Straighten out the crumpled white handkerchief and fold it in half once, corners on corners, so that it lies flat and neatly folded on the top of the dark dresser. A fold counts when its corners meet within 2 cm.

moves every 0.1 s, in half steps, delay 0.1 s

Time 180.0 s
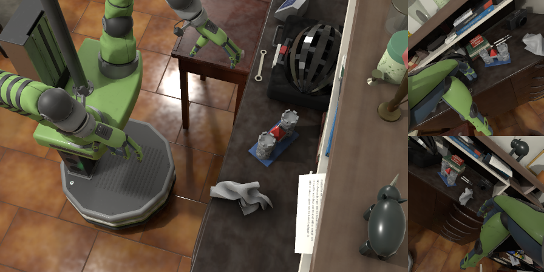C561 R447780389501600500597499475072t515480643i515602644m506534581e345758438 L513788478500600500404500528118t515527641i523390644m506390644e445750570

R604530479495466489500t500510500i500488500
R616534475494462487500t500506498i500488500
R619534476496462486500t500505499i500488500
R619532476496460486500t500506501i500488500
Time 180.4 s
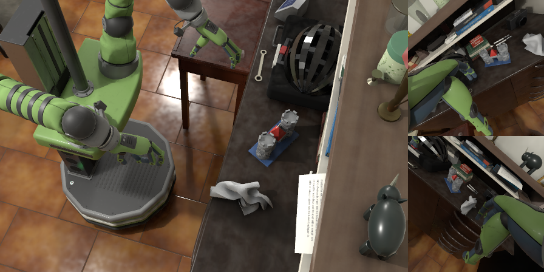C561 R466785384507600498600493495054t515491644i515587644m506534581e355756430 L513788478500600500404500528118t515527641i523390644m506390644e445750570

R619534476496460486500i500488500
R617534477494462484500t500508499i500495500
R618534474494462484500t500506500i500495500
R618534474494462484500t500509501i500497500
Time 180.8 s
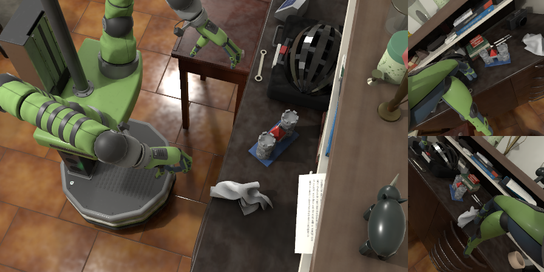C561 R487791379515599498597485519042t515497645i515575644m506534581e373754422 L513788478500600500404500528118t515527641i523390644m506390644e445750570

R618534474496460486500t500512502
R618534474496460486500t499504501i500495499m500500499
R616534472496460486500t499502500m500500496
R618534474494462484500t499503500i500501500m500499500
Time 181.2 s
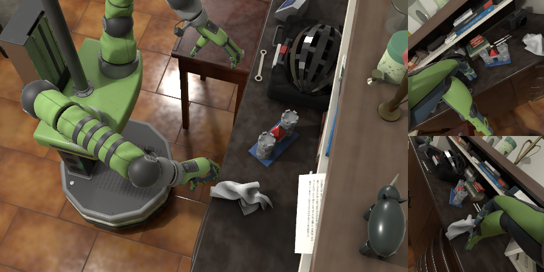C561 R508797374523597500588479542032t516506646i515570643m506534581e396756418 L513788478500600500404500528118t515527641i523390644m506390644e445750570

R617536477494462484500t500503500i500499500m500499499
R615540481494460484500t500504501m500499498
R613550489496462486500t499500500i500501500m500499501
R608560500496464486500t499502500
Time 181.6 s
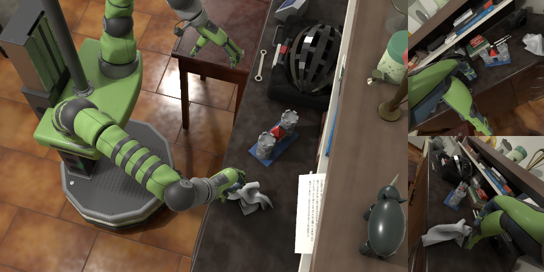C561 R529804370531595504574474562029t516508646i515569643m506534579e421766410 L513788478500600500404500528118t515527641i523390644m506390644e445750571

R604568512495466489500
R599570518495466489500
R585564520496470491500
R564550517498478489500
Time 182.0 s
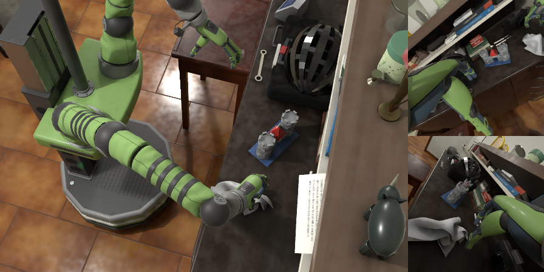C561 R548815371536593508557471577030t516508646i515571643m506534580e441783403 L513788478500600500404500528118t515527641i523390644m506390644e445750571

R539530512498486494500
hold
R503504505
hold
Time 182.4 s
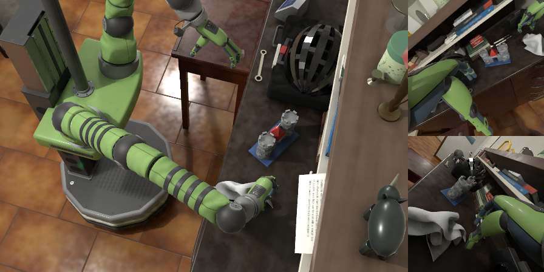C561 R555821372538592510550471582030t516508646i515571643m506534580e452798400 L513788478500600500404500528118t515527641i523390644m506390644e445750571

R498498504
hold
hold
R500504507
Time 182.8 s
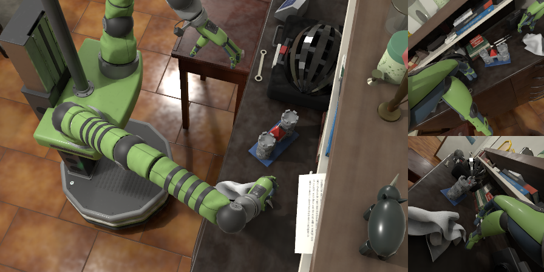C561 R555821372538592510550471582030t516508646i515571643m506534580e452798400 L513788478500600500404500528118t515527641i523390644m506390644e445750571

R503512515
R508524526
R511534534
R512542540
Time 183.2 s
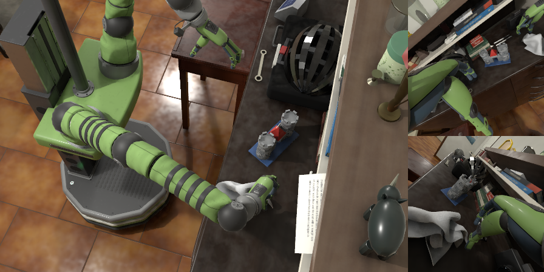C561 R556824375538592510550470582030t516508646i515571643m506534580e451796401 L513788478500600500404500528118t515527641i523390644m506390644e445750571

R514542539
R514534532489502505500
R513524523480504513500
R513516515473504518500
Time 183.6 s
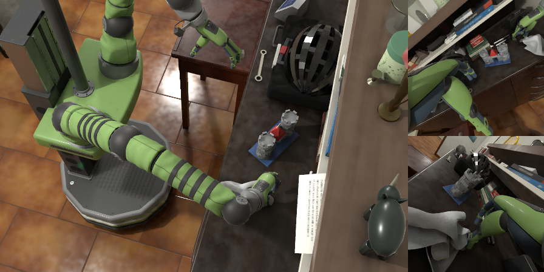C561 R559831380536593507551474582030t516508646i515571643m506534580e450791404 L513788478500600500404500528118t515527641i523390644m506390644e445750571

R512512511470504520500
R511508509475504517500
R507504507480504513500
hold
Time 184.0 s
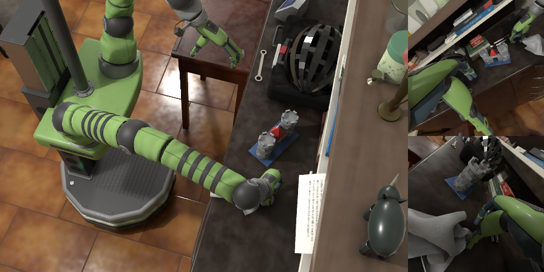C561 R561834381526596492555492583030t516508646i515571643m506534580e455792410 L513788478500600500404500528118t515527641i523390644m506390644e445750571

hold
hold
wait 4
R496498505
hold
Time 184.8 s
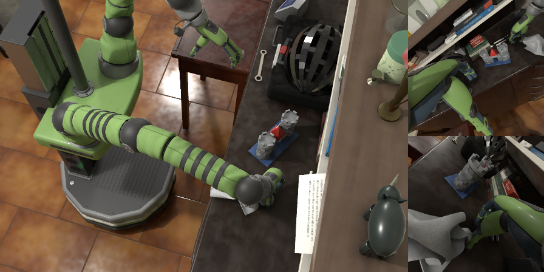C561 R561834381523597489555496583030t516508646i515571643m506534580e457792411 L513788478500600500404500528118t515527641i523390644m506390644e445750571

hold
hold
Rt499503500i500498500
Rt499505500i500496500
hold
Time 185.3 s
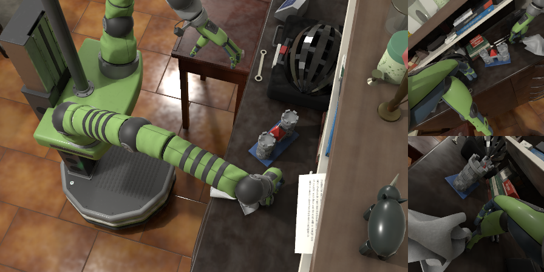C561 R561834381523597489555496583029t516509646i515570643m506534580e456792411 L513788478500600500404500528118t515527641i523390644m506390644e445750571

Rt499505500i500496500
Rt499505500i500496500
Rt499505500i500496500
Rt499505500i500496500
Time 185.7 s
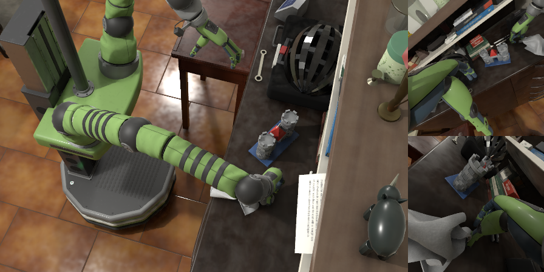C561 R561834381523597489555496583021t516514646i515565643m506535580e456792411 L513788478500600500404500528118t515527641i523390644m506390644e445750571

Rt499505500i500496500
Rt499505500i500496500
Rt499505500i500496500
Rt499505500i500496500
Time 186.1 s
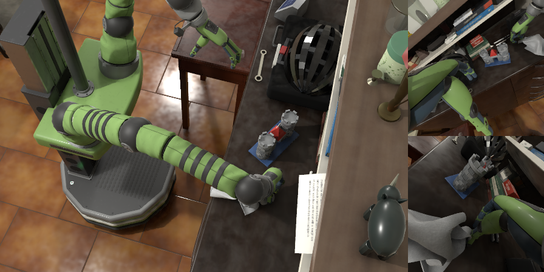C561 R561834381523597489555496583014t516518647i515561643m506535580e456792411 L513788478500600500404500528118t515527641i523390644m506390644e445750571

Rt499505500i500496500
Rt499505500i500496500
Rt499505500i500496500
Rt499505500i500496500
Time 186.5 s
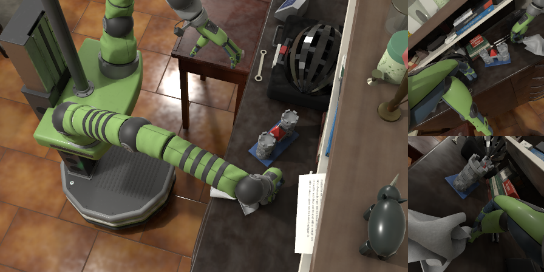C561 R561834381523597489555496583008t516522647i516556644m506535580e456792411 L513788478500600500404500528118t515527641i523390644m506390644e445750571

Ri500496500
Rt499504500i500495500
Rt499504499
Ri500495500
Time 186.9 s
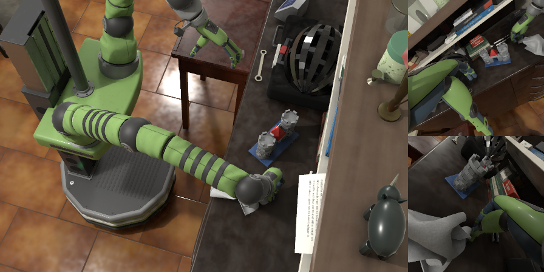C561 R561834381523597489555496583003t516525647i516552644m506535580e456792411 L513788478500600500404500528118t515527641i523390644m506390644e445750571

Rt499504500i499495500
R497498502t499505500i500495500
Rt499505500i500495500
Ri500494499
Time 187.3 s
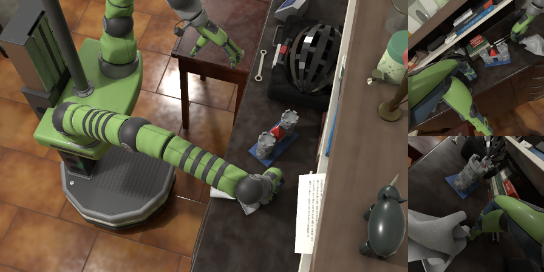C561 R561834381523597489555496583000t516529647i515547644m506534581e456792411 L513788478500600500404500528118t515527641i523390644m506390644e445750571

Ri500494499
Rt499500500i500497499
Rt499512500i502487494m501499498
Rt501525497i505477487m501500496
Rt501536495i506469481
Rm500500496
Rm500500496
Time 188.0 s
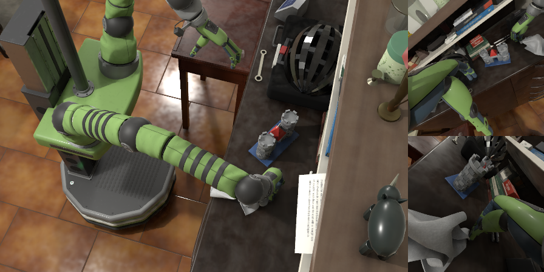C561 R561834381523597489555496583000t516529647i515544644m506535579e456792411 L513788478500600500404500528118t515527641i523390644m506390644e445750571

hold
Rm500500496
hold
Rm500500496
hold
Rm501500496 Lm500501500
Li497500500m499515500
Li495500500m498550484
Rm500500496 Li493500500m500572452
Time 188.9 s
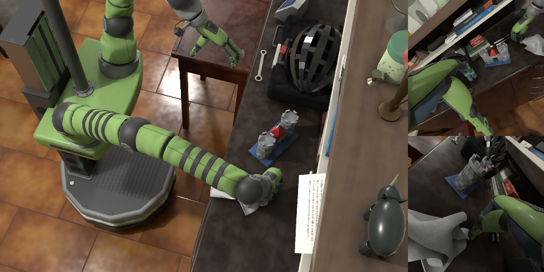C561 R561834381523597489555496583000t516529647i515544644m506535577e456792411 L513788478500600500404500528118t515528641i522390644m506399644e445750571

Lm501557445
Li497500500m502526460
hold
Rm501500496 Lm501502491
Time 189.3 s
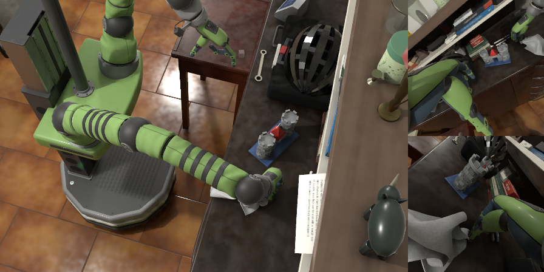C561 R561834381523597489555496583000t516529647i515544644m506535576e456792411 L513788478500600500404500528085t515528641i516390644m506466588e445750571

Lm500501493
R493488504499500498500 L493500504497502499500t500494502i500506500
R484474506498498494500 L487500506493504500500t500489502i500511500
R471446507497494488500 L478500510486508500500i500512500
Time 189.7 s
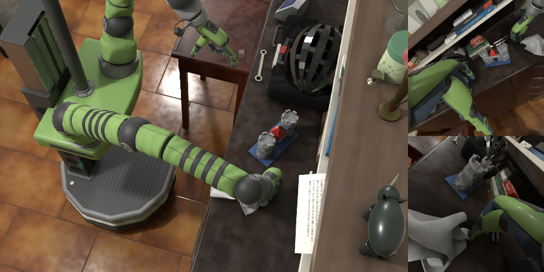C561 R561834381524596488555496583000t516529647i515544644m506535575e456791411 L513788478500600499404500528080t515525642i515393644m506467581e444750571

R455416508494492480500 L466498513477514501500t500492503i500512500
R445394511493490476500e422416514 L456500517471518500500t500490501i500512500
R437384514492488474500 L453500520467520501500t500490500i500512500
R433384516495484475500 L453502520467520501500t500495498i500512500
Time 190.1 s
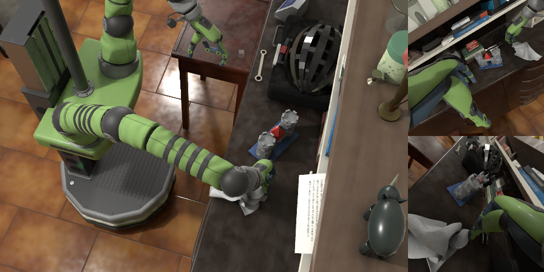C561 R554820382535593487551493586000t516529647i515544644m506535575e446779413 L507788479499599486407504536059t515511645i515409644m506467581e441750580

R430388518497480478500 L455502518465520502500t500497499i500512500
R427390520498476479500 L453502517465520502500t500499498i500512500
R422392521499474481500 L452502518465520502500t500491499i500512500
R421394522502472482500 L452504518468520502500t500491501i500512500
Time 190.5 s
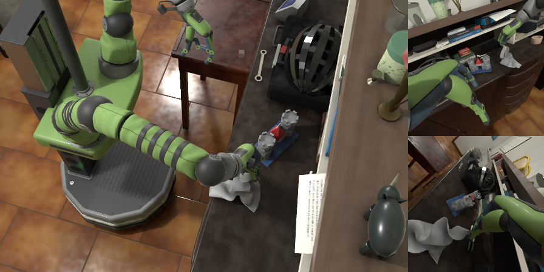C561 R543800385549586490539489592000t516529647i515544644m506535575e431768414 L499789481495594466412512546048t515508644i515424644m506467581e434751595

R419396523503470483500 L453504517468520502500t500491501i500505500
R420398527500470483500 L460504515471518503500t500489502i500505500
R420402535500470483500 L467502512477514501500t500488502
R416410547500468483500 L478500510484510501500t499488501
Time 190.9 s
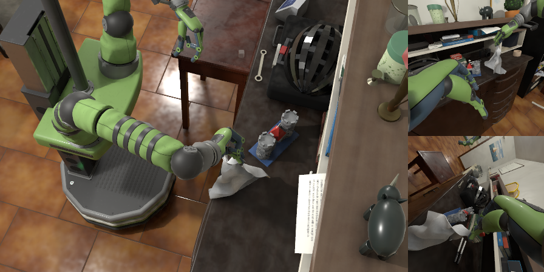C561 R530782390559580499521486597000t516529647i515544644m506535575e420763414 L491789483489586451417520552032t516497645i515433644m506466581e428754606

R415422560503466486500 Lt499489501
R417438573504466488500 Lt499499500i500504499m501500499
R418452586505466489500 Lt499499500i499500500m501501500
R419464595503468491500
